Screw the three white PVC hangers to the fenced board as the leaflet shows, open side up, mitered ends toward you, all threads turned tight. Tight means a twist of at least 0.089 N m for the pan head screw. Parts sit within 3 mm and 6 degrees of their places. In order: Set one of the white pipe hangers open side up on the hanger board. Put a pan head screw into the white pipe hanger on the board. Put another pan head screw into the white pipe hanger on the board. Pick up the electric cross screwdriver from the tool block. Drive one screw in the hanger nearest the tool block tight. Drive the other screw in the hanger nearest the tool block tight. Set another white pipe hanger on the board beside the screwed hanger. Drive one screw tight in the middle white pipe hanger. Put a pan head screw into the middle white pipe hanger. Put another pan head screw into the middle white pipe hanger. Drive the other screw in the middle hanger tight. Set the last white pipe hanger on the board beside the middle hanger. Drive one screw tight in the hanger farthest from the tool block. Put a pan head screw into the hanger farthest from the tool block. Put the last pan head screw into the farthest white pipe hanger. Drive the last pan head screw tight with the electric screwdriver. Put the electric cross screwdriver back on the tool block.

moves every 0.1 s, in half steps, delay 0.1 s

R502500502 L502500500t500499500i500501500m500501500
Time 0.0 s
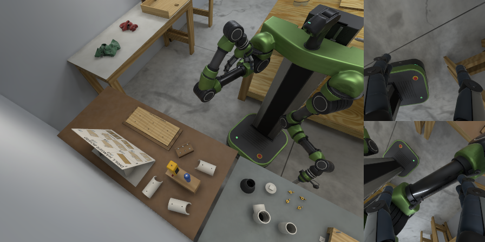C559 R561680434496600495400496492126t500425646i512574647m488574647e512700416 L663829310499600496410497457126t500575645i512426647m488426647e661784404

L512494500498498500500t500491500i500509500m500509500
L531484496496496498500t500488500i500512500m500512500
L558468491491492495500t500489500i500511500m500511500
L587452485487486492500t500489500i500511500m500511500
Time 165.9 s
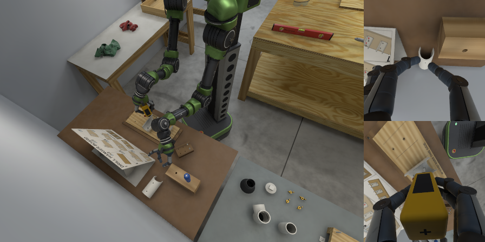C559 R421719402502600499589499545035t500474644i512526645m488527646e460704483 L446736322465582455579500439052t500516646i512484647m488411639e508718418

R501516506
hold
R501516504
hold
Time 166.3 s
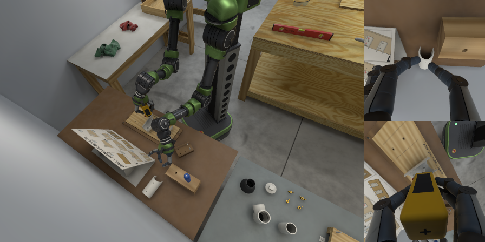C559 R421720402502600499589499545035t500474644i512526645m488527646e460704483 L446736322465582455579500439052t500516646i512484647m488411639e508718418

R501516504
hold
hold
R501516506
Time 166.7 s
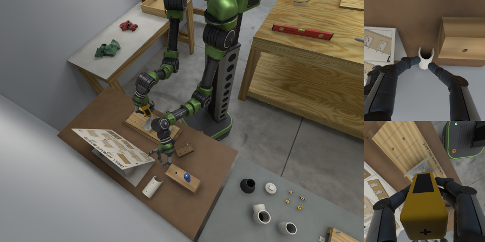C559 R421720402502600499589499545035t500474644i512526645m488527646e460704483 L446736322465582455579500439052t500516646i512484647m488411639e508718418

hold
R501516504
R501516504
R501516504
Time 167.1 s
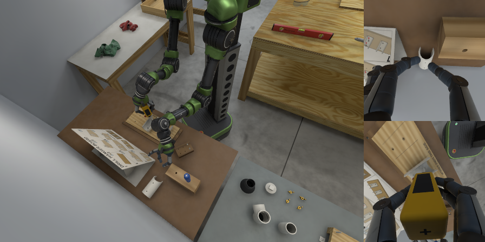C559 R421721402502600499589499545035t500474644i512526645m488527646e460704484 L446736322465582455579500439052t500516646i512484647m488411639e508718418

hold
R501516506
hold
R501516506
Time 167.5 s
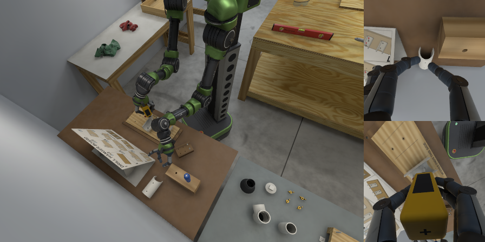C559 R421721402502600499589499545035t500474644i512526645m488527646e460704484 L446736322465582455579500439052t500516646i512484647m488411639e508718418

R501516504
R501516504
hold
R501516504
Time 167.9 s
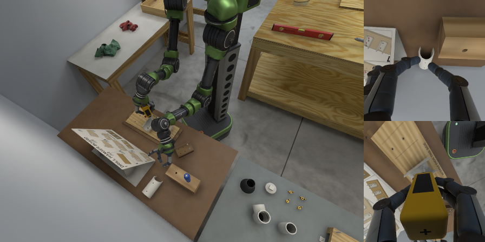C559 R421721402502600499589499545035t500474644i512526645m488527646e460704484 L446736322465582455579500439052t500516646i512484647m488411639e508718418

hold
R501518504
hold
Ri500472490
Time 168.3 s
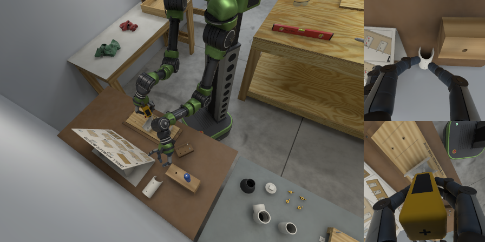C559 R421721402502600499589499546035t500474644i512526645m488527646e460704484 L446736322465582455579500439052t500516646i512484647m488411639e508718418

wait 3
R501516506
hold
hold
R501518506
hold
hold
R501512506502492498500
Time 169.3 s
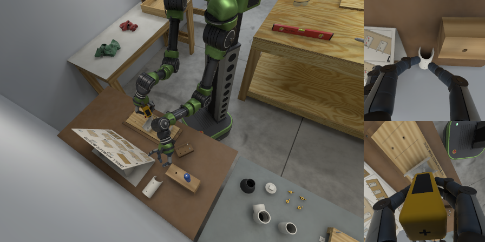C559 R421721402501600499588499547035t500474644i512526645m488527646e460704484 L446736322465582455579500439052t500516646i512484647m488411639e508718418

R501506506502482498500
R501500506502482498500
R501496506
R501488504
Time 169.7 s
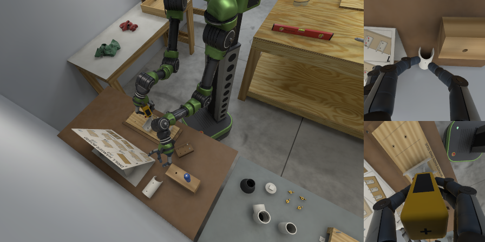C559 R421721402502600500585498553035t500474644i512526646m488527646e460705484 L446736322465582455579500439052t500516646i512484647m488411639e508718418

R501480504
R500466500
R495456495498502500500
R483456478498508500500
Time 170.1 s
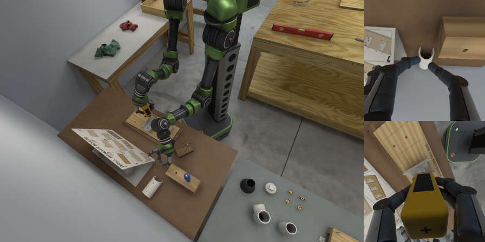C559 R421719402502600500584498554035t500474644i512527646m488527646e460704484 L446736322465582455579500439052t500516646i512484647m488411639e508718418

R471464460498514500500
R466476453498516500500
R467482456498516502500
R476488469498512502500
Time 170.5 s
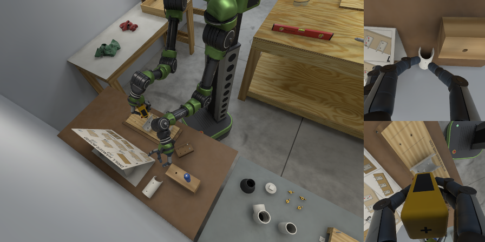C559 R417714396503600499587498549035t500474644i512527646m488527646e457699478 L446736322465582455579500439052t500516646i512484647m488411639e508718418

R483490478498510502500
R490492487
R493492491498504500500
R497496496
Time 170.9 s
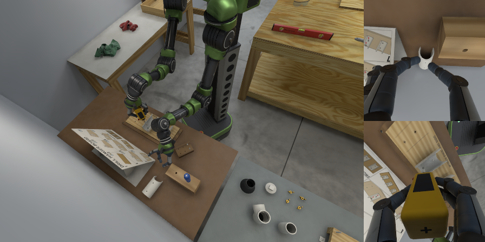C559 R414713392502600498590499544035t500474644i512527646m488527646e455695475 L446736322465582455579500439052t500516646i512484647m488411639e508718418

R498496498
hold
hold
hold
hold
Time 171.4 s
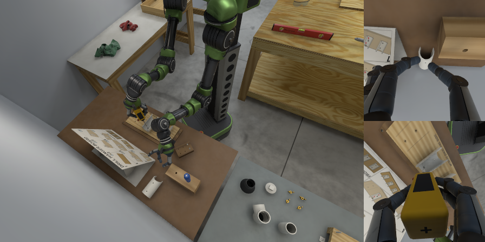C559 R414713391502600498590499544035t500474644i512527646m488527646e455694474 L446736322465582455579500439052t500516646i512484647m488411639e508718418

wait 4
R502510502502500500500
R502522500504498502500
R502528500
R502524500
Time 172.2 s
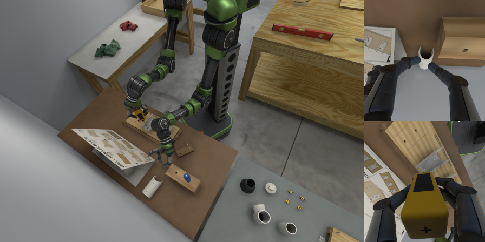C559 R414715391502600499590499544035t500474644i512527646m488527646e455694474 L446736322465582455579500439052t500516646i512484647m488411639e508718418

R502518502
R501512504
hold
hold
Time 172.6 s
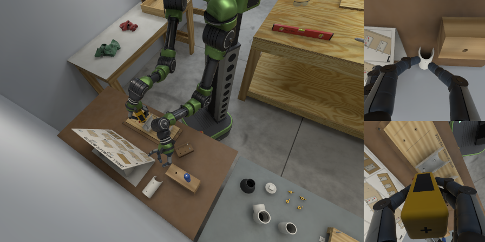C559 R414718391501600500590499544035t500474644i512527646m488527646e456695475 L446736322465582455579500439052t500516646i512484647m488411639e508718418

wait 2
R500500502
R500506502
R499510504
R501514504
hold
